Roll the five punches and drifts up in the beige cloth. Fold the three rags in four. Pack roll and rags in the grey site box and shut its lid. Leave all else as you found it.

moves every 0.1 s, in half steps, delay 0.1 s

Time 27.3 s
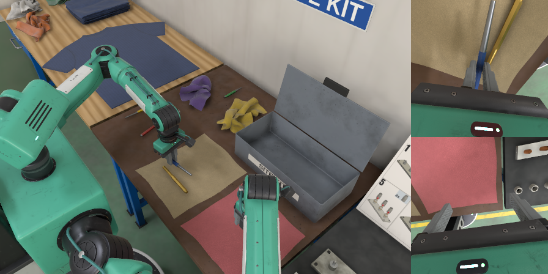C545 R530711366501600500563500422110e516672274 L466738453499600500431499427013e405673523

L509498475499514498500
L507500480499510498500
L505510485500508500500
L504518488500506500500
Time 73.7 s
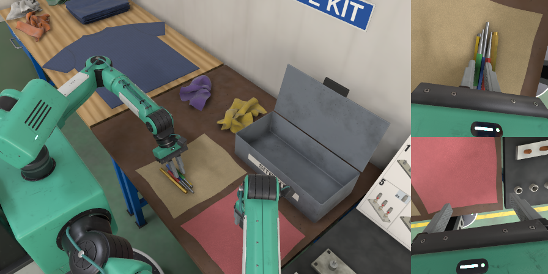C545 R530711366501600500563500422110e516671274 L473743443526591467421500438018e393687528

hold
hold
R491500504500504500500 L496492501
R484502508500510500492 L493484503503500501500
R476504516500518500500 L491476506503500503500
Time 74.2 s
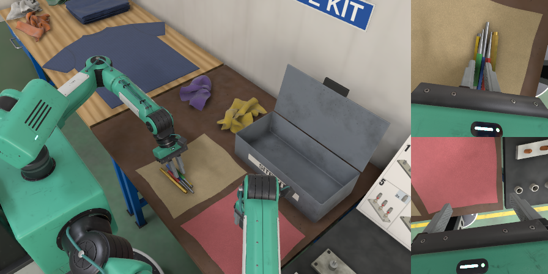C545 R529711366500600500562500421110e516671275 L473743444526591467421500438018e393687528

R469506521500526500491 L490470506504500505500
R465508525500530500500 L488468507506500504500
R461510526498532501494 L488472507506500504500
R461510526498532501500 L488480507506500504500
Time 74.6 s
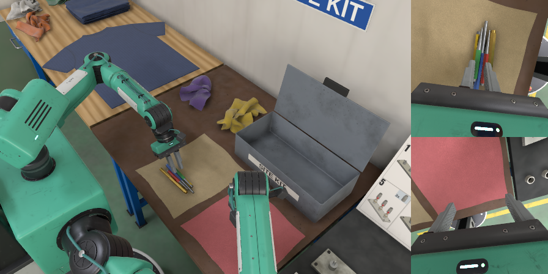C545 R523713370500600500546500411095e518670278 L471737445524592470421500438018e393682529

R463510525500530500494 L488488509506500504500
R461512526500528500500 L484494508507500506500
R459514527500528500493 L481498507507500506500e500486500
R456516530500532500500 L479500506506500504500e499484498
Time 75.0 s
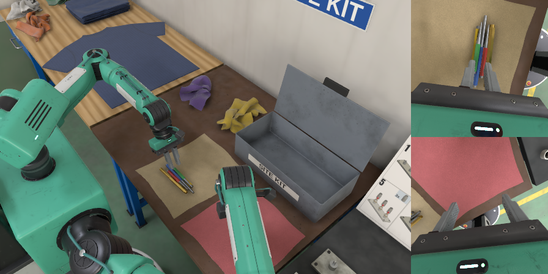C545 R515716376500600499524499403083e522668284 L468734447520595475421500438018e393679528

R453518534502534499494 L476502505507500506503
R451518534500534500500e521480548 L474502504507500506500
R449520535500536500493 L471502503509500505500
R448522538500536500500 L469504504509500505500
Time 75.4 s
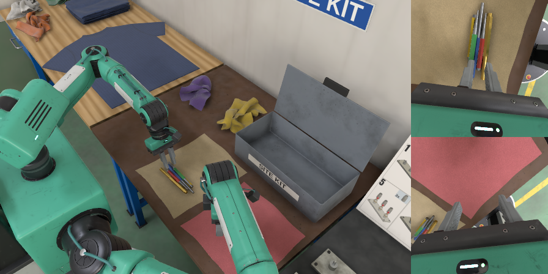C545 R506721384500600500499500400070e526664293 L464735448516597479421500438021e393676529

R448522538500536500493 L467504502507500508504
R446522538500538500500 L467504502507500508500
R446524536500538500494e519484574 L467504502509500507500
R447524536502536499500e514486578 L466504501509500505500
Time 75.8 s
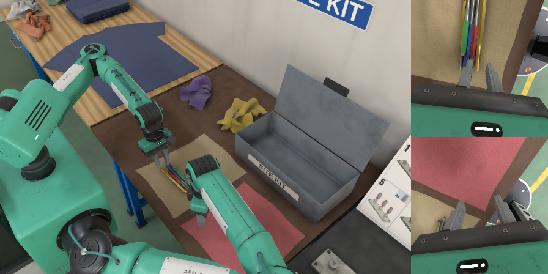C545 R494726392500600499471499404056e532661308 L457736449511598486421500438025e392674529

R449522535502534499494e511488577 L468504500509500505503
R449522535500534500500 L468506500507500508500
R453520534500532500495 L468506500507500506500
R455520533500530500500 L470504499507500506500
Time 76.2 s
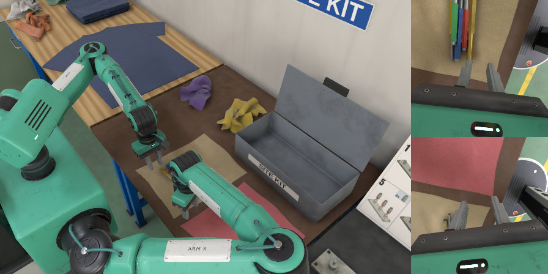C545 R483732400500600499446500416044e535658326 L450737449506599492421500438028e392673528

R459518527500528500496 L471502498507500506503
R465516525502524499500 L473504498506500504500
R468514523502522499500 L478504498505500502500
R472512517500518500500 L482502498503500503500
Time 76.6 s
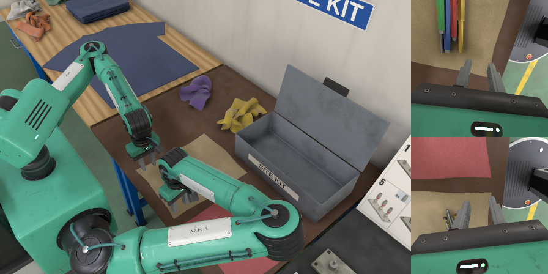C545 R474736407500600500430500429035e535658342 L444738449502600497421500438031e392672528

R478510515500514500497 L484500498503500503500
R485506510500510500500 L488500498503500503500
R489502504501506502500 L493500498
hold
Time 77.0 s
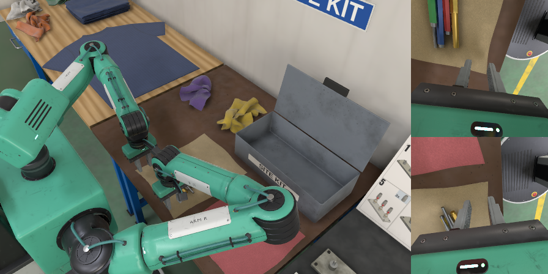C545 R470739411500600499422500438032e534659350 L440739449500600500421500438031e393671528

R497500499
hold
hold
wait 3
R497496499 L499500498
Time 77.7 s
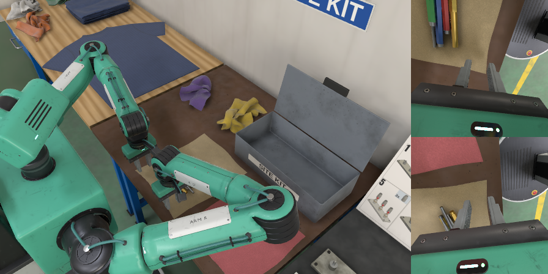C545 R469739411499600500421499438032e535659350 L440739449500600500421500438031e393671528

Re498492501
hold
hold
R499504498 L499502498
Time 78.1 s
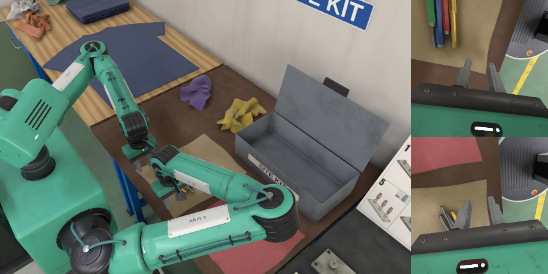C545 R469739411499600500421499438032e534658351 L440739449500600500421500438031e393671528

R501510497 L499508498
R501516497499500498500 L500516500
R500522500 L500520500
R501524502 L500524500
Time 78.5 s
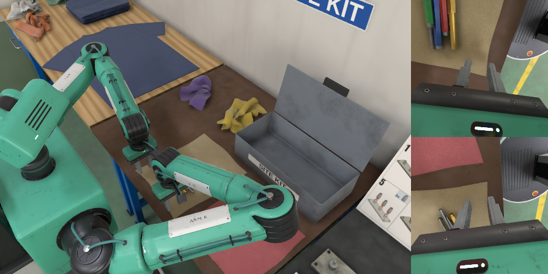C545 R469742411500600499421500438032e535659351 L441742449500600500421500438031e393673528

R502522499 L500524500
R502516499 L500516500
R500510500 L500510500
R500504500502500499500
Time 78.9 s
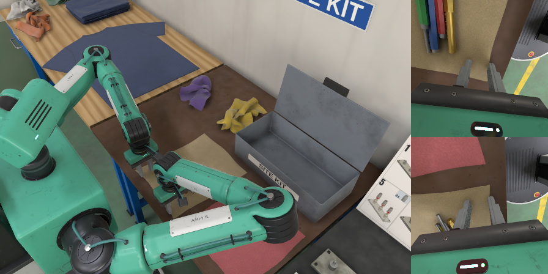C545 R470746411500600499421500438032e535663352 L441746449500600500421500438031e394676528

R499502498
hold
R497498499500500500497
L499500498
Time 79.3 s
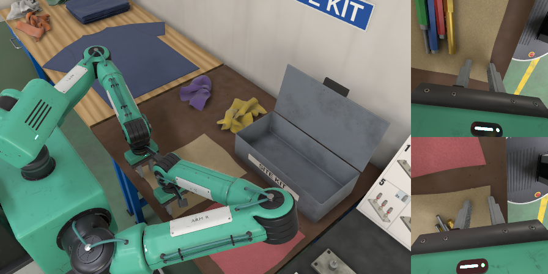C545 R470747411500600500421500438032e535663352 L441747449500600500421500439031e394677528

R500500500 L499502498
R499502498 L497502499
R497504499 L497502499
R497506499 L499504498
